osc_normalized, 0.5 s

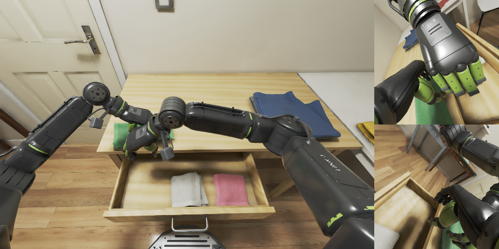R 366 149 880, 6 5 -100, -11 99 4, 48, tips 15 15 124, 21 78 125, 4 79 125, -12 79 122, -27 81 109. L 445 151 879, -7 -5 -100, -11 99 -4, 49, tips 15 -15 124, 21 -79 126, 4 -79 125, -13 -78 122, -28 -81 109. Base. Head 0 49. Camera 101 2 1346, 66 0 -75, 0 -100 0

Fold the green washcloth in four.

[0.400, -0.143, -0.009, 0.007, 0.009, 0.048, -0.01, 0.000, 0.000, 0.000, 0.000, 0.000, 0.000, 0.000, 0.000, 0.000, 0.000, 0.000, 0.000, 0.000, 0.000, 0.000, 0.392, -0.102, -0.008, 0.011, -0.005, 0.027, -0.01, 0.000, 0.000, 0.000, 0.000, 0.000, 0.000, 0.000, 0.000, 0.000, 0.000, 0.000, 0.000, 0.000, 0.000, 0.000, 0.000, 0.000, 0.000, 0.000, 0.000]
